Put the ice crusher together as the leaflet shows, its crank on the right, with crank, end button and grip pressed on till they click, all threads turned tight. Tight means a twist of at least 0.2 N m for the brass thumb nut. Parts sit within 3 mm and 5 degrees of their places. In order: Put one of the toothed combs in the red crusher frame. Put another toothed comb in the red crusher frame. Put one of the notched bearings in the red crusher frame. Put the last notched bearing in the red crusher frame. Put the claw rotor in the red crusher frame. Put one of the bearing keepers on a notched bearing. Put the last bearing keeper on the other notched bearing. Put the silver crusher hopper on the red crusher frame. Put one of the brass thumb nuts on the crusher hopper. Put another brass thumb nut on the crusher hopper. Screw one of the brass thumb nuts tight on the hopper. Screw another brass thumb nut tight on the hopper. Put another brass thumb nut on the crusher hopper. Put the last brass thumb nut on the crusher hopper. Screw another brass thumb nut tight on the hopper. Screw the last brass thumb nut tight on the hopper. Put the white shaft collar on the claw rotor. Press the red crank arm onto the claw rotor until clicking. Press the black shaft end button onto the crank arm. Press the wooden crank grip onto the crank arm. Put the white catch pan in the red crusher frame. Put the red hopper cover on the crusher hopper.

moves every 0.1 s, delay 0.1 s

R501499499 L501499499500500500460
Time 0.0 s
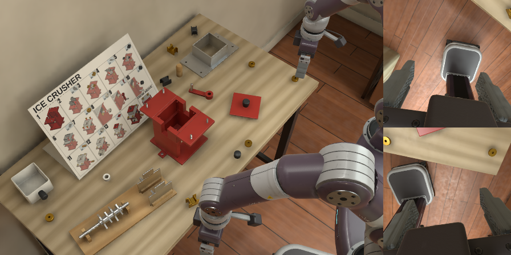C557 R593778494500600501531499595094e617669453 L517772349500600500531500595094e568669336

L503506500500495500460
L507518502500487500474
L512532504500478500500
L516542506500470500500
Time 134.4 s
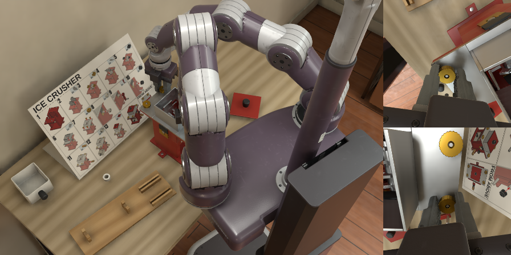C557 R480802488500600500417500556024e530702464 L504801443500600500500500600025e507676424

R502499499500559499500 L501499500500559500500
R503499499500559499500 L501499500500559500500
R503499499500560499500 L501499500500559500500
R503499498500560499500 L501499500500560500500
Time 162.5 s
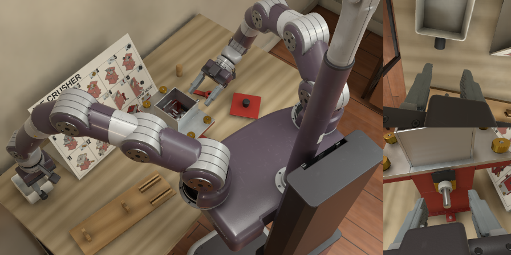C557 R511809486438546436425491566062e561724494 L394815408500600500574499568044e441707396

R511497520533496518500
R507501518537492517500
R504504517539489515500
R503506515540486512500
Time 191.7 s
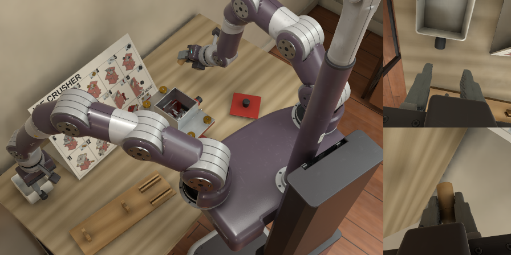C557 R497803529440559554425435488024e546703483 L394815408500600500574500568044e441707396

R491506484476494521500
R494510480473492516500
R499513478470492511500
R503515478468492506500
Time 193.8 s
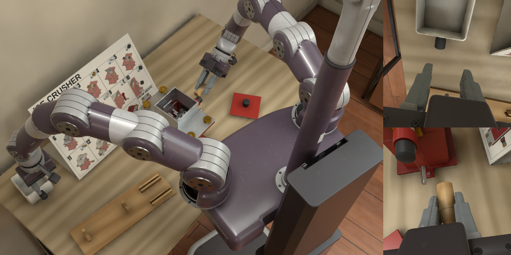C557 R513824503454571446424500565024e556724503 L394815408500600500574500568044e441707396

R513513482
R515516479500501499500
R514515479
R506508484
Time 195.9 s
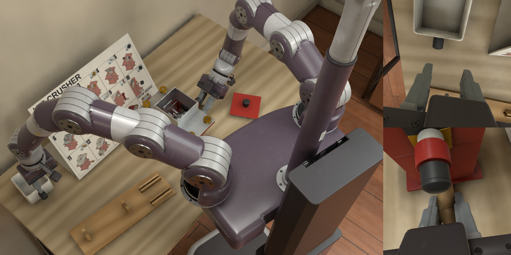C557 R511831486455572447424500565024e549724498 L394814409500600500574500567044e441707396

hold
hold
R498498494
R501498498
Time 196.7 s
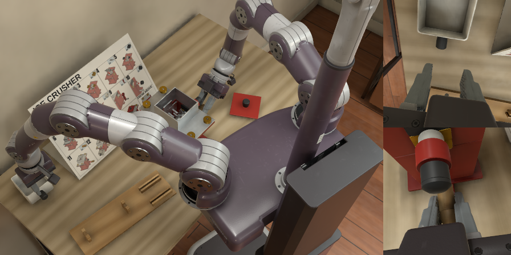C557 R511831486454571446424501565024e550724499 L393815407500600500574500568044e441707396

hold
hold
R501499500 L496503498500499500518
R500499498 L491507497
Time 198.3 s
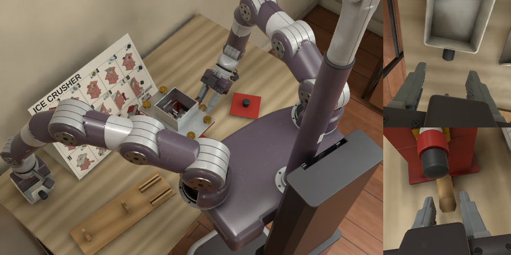C557 R515828490454571447425500566038e553723501 L388820406501600500572499569062e438715395

R514490517506511508500
R510492512509515510506
R508493509511517510500
R509494508513518509500
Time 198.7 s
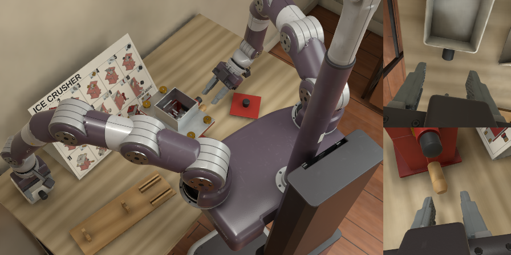C557 R519825497440569461436487576040e562718503 L389820407501600500573499569062e438715395

R510495507515518507500
R512496506516517505500
R514496505517517502500
R517496505518517499500
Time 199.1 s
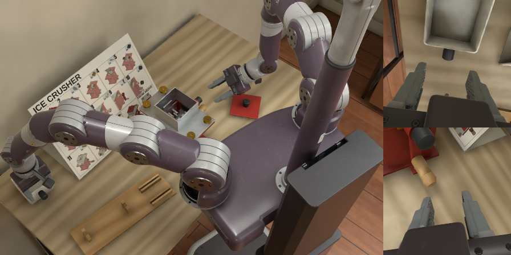C557 R524823500425566498464461584044e568715501 L389820406501600500572499569062e438716395

R521496504518516495500
R525496504517515491500
R530496505515514487500
R534497507513514484500
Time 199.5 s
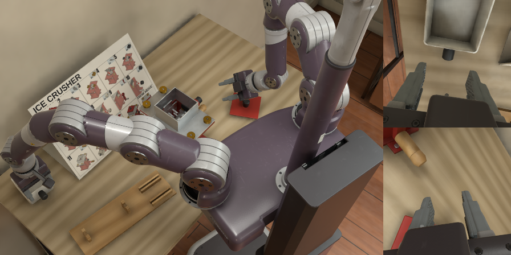C557 R533821502436569533478442579044e568714496 L389820406501600500572499569062e438716395

R539498508508514481500
R543499508504515480500
R544500503497516483500
R545501497489518486500
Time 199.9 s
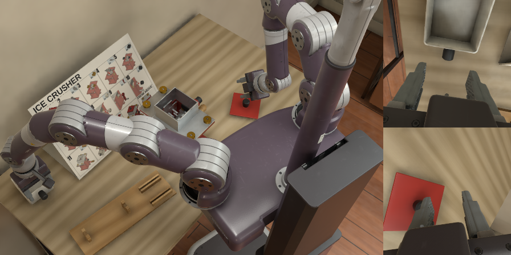C557 R548820505461578550478440577044e565709492 L388820406501600500573499569062e438716396

R543502492483521491500
R541503489480524495500
R541504487479526497500
R541504487478527498500
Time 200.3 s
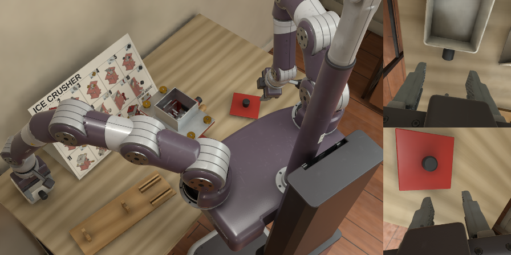C557 R569822501489593535500465594044e572701492 L389820406501600500573499569062e438716396

R539504486479526499500
R535503486481525499500
R528503487485521499500
R521502490488516499500
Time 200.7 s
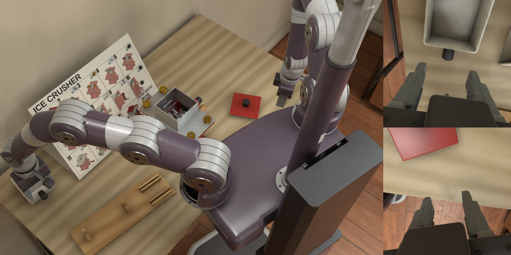C557 R584824496498599511531490594044e585697495 L389820407501600500573499569062e438716395

R512501494493509499500
hold
hold
hold
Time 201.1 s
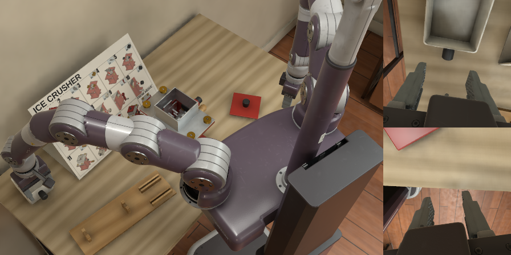C557 R589824493500600500545500589044e590698496 L389820407501600500572500569062e438716396

hold
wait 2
R500500500
hold
hold
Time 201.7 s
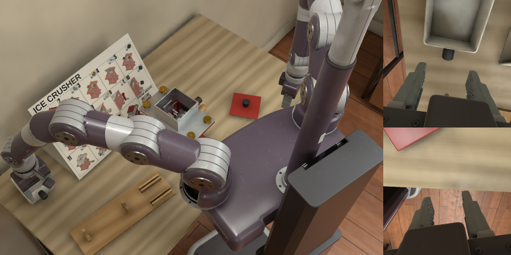C557 R589825493500600500545500589044e590698496 L389820407501600500573500569062e438716396

hold
L498509503500499500480
L495518507
L496524505
L499525502
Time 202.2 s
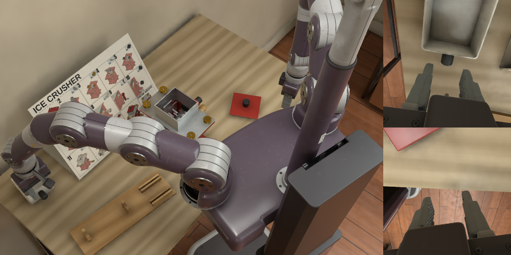C557 R589825493500600500545500589044e590698496 L387824408501600500572499570042e437720397

L500522500
L501517499
L501510499
hold
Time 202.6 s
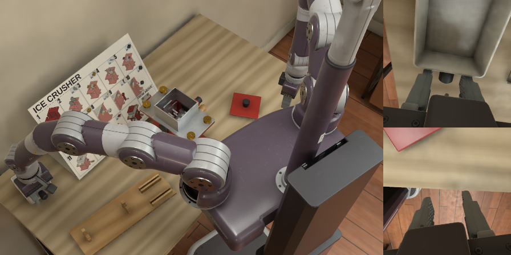C557 R589825493500600500545500589044e590698496 L387833409501600500572499569042e436729397

L501499500
L501498500500500500460
L501498499500500500460
L501499499500500500473
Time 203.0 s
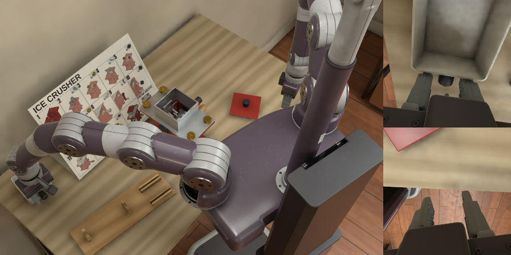C557 R589825493500600500545500589044e590698496 L387835409501600500572499569027e435730397

hold
hold
hold
L503488498
L506477495
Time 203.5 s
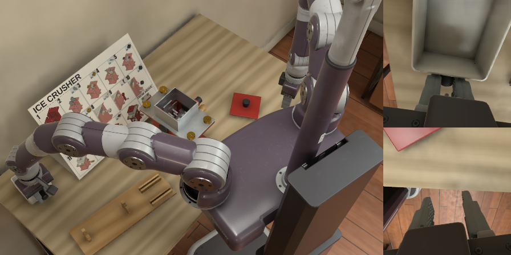C557 R589825493500600500545500589044e590698496 L387835408501600500572499569021e435730397

L512465491
L519458488
L525452488500501500500
L529450490500503500500
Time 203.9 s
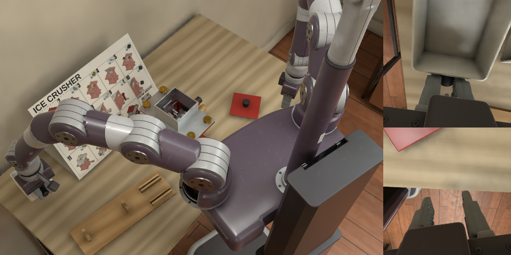C557 R589825493500600500545500589044e590698496 L391822405500600500572500570021e438715395

L533450495500505499500
L536453500500507498500
R501500500 L540457507500509499500
L543460514500511499500
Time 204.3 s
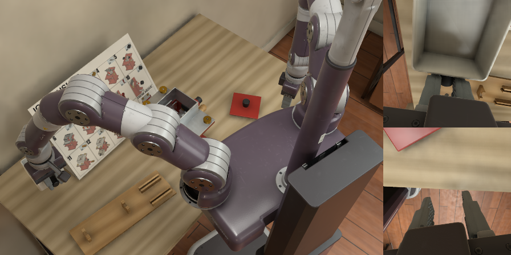C557 R589825493500600500545500589044e590698496 L405802403500600500577500564021e449692393

L545465520500514499500
L545470525500517499500
L545475529500519499500
L545479531500521499500
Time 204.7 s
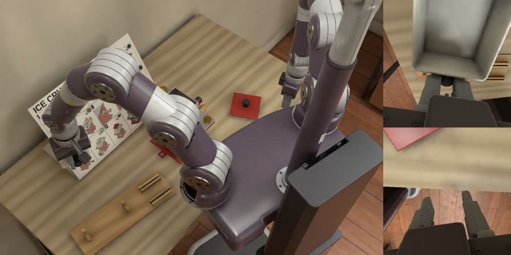C557 R589825493500600500545500589044e590698496 L426785412499600500590501544021e465676396

L545482534501523499500
L545485536501524498500
L545488537501525499500
L544490538501525499500
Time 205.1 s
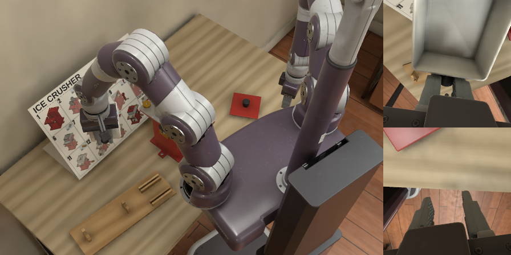C557 R589825493500600500545500589044e590698496 L445779427500600499599500511021e480669401

L543491539501525499500
L543492540501526499500
L543494540501526499500
L543495540501525499500
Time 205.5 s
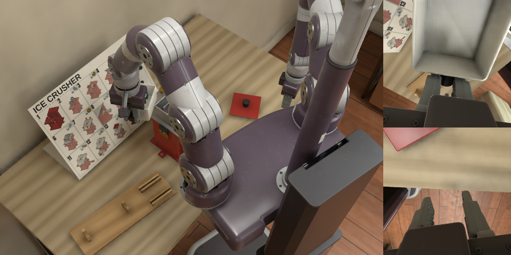C557 R589825493500600500545500589044e590698496 L462776442499600499597501478021e491666407

L543497539501525499500
L543498539501524498500
L544499539501522498500
L544499538501521499500
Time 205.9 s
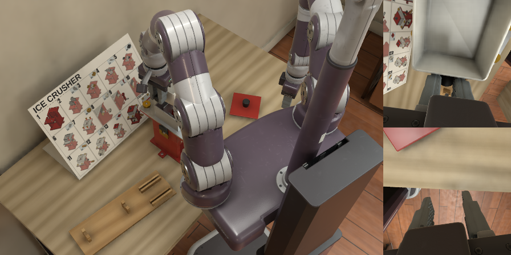C557 R589825493500600500545500589044e590698496 L483774461499600499581500441021e499668415

L543500536501519499500
L541501533501517499500
L534501527502514499500
L526501520502510499500
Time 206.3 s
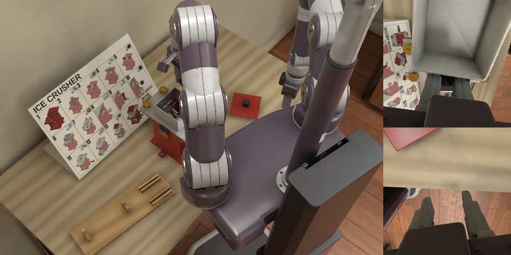C557 R589825493500600500545500589044e590698496 L501775476499600499562500421021e507672424

L515501510501505499500
hold
hold
L500498499
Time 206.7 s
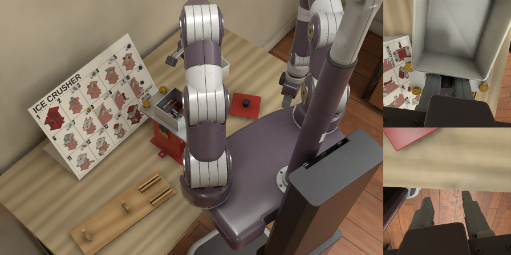C557 R589825493500600500545500589044e590698496 L506776480500600500556500417021e510674427

hold
B499498504
B496494512
B493490523
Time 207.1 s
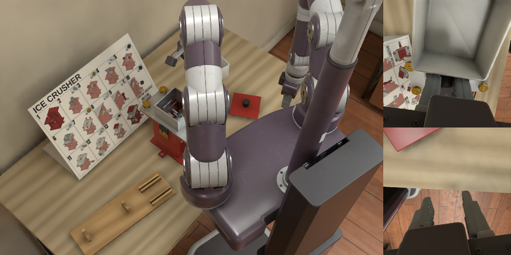C557 R589825494500600500545500590044e590698496 L506776480500600500557500418021e510674427

B490486532
B488481540
B485477549
B483474556
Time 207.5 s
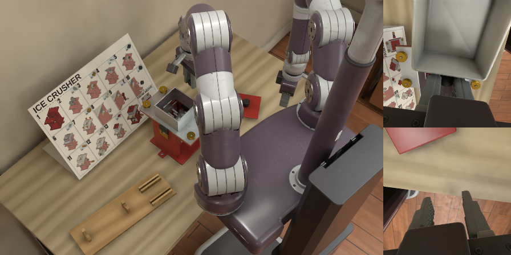C557 R587825496500600500537500593044e588698499 L505775475500600500564500423021e514673423

B482471562
B481468568
B479466574
B478465577
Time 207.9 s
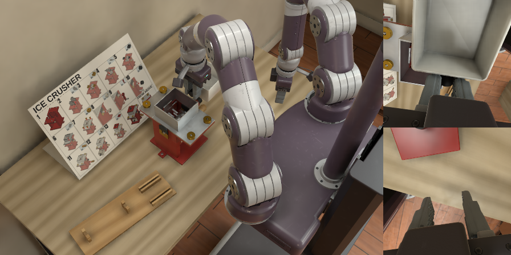C557 R582825500500600500519500598044e582698503 L506775464500600500577500436021e524674415

B478463579
B478462581
B477462581
B477463580
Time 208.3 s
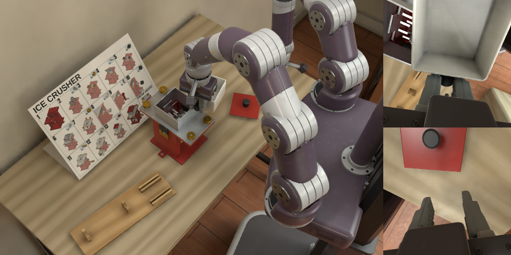C557 R575825504500600500495500600044e574698507 L510775451500600500590500457021e539674407

B478463579
B479464575
B480467571
B481470566
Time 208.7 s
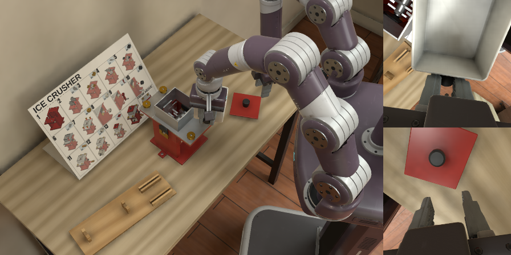C557 R567825506500600500471500596044e566698509 L516775440500600500598500479021e555674404

B483472559
B485475552
B487479545
B489484537
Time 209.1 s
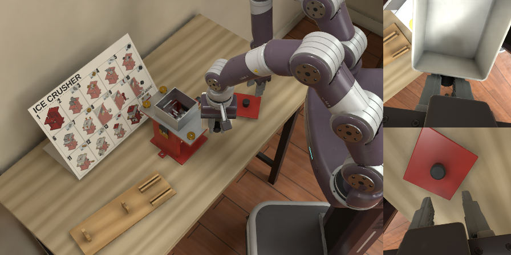C557 R561825507500600500454500589044e559698509 L523775432500600500600500497021e567674404

B491488528
B494492518
B497496509
hold
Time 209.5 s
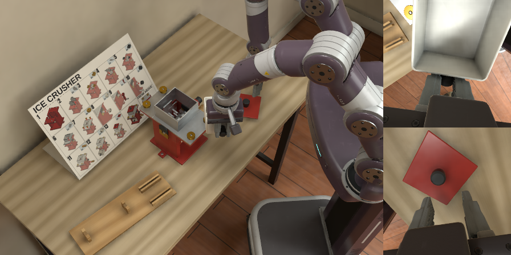C557 R558825506500600500446500584044e556698508 L527775428500600500600500507021e574674404

hold
hold
hold
L507508495
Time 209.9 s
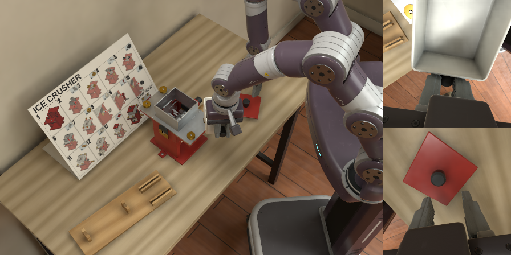C557 R558825506500600500446500584044e556698508 L526776428500600500600500507021e574674404

L513518490
L518529486500499500500
L520537484500498500500
L519545484
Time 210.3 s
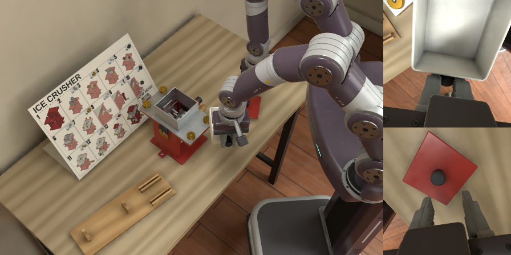C557 R558825506500600500446500584044e556698508 L532786424500600500600500508021e573675404

L516550487501499500500
L507554493
L497555499500500501500
L486553506
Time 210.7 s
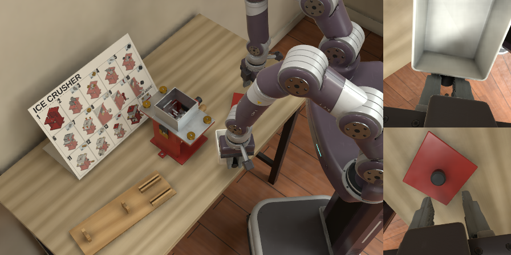C557 R558825506500600500446500584044e556698508 L536809420501600500600499509021e564686407

L480548512
L479541513501501501500
L481533512501502501500
L488524508
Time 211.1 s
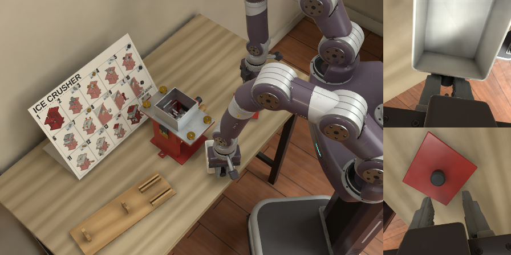C557 R558825507500600500446500584044e556698508 L529827424501600499600499509021e553706413

L495517503
L499509501
hold
hold
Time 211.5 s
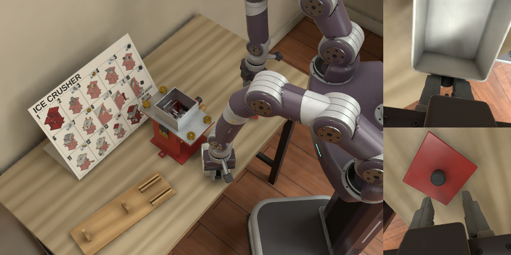C557 R558825506500600500446500584044e556698508 L525836426500600500600500507021e550714414

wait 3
L501499498
L501499497
hold
hold
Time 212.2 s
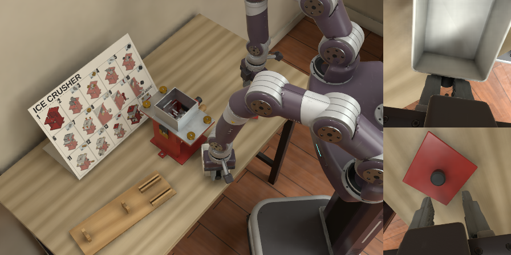C557 R558825506500600500446500584044e556698508 L525836426500600500600500507021e550714414

hold
L501500500500500500515
hold
L501499499
hold
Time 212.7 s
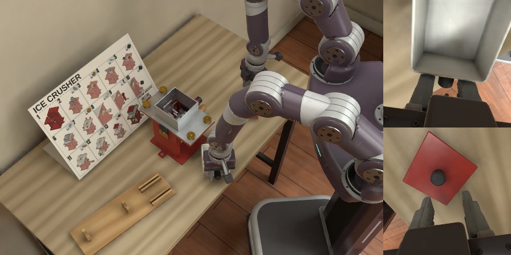C557 R558825506500600500446500584044e556698508 L525836426500600500600500507036e550714414

L501493499
L501483499
L501475499501501503500
L500472499503502507500
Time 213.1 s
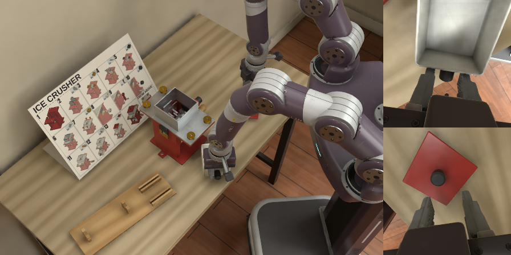C557 R558825506500600500446500584044e556698508 L525831426499600500600501507036e551711414

L499475500506503512500
L498482500508502518500
L496485499509501522526
L496484498510501523500
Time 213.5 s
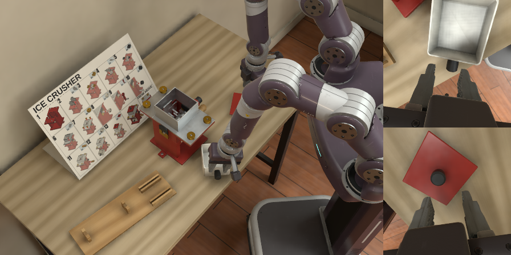C557 R558825506500600500446500584044e556698508 L524822426478597510597522505037e556701411

L494483494509501523500
L491481488508500524500
L488480485509500522500
L486480488513501518500
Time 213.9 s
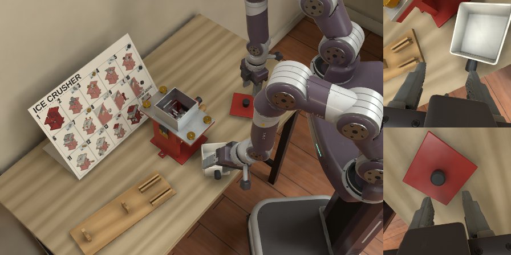C557 R558825507500600500446500584044e556698508 L521814423447581522584553509062e559698407

L489485497518503510500
L496492508522506501500
L503499514524508493500
L507504514524509487500
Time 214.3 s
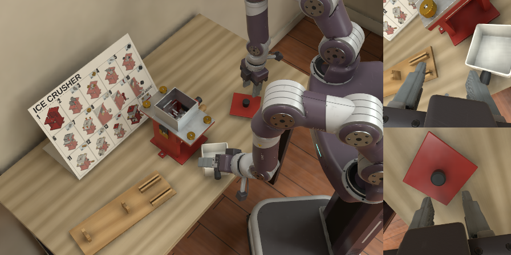C557 R558825506500600500446500584044e556698508 L517809423441567546580557520062e555701397

L508508511521510483500
L510513508518511481500
L512517505515511479500
L513518502511511479500
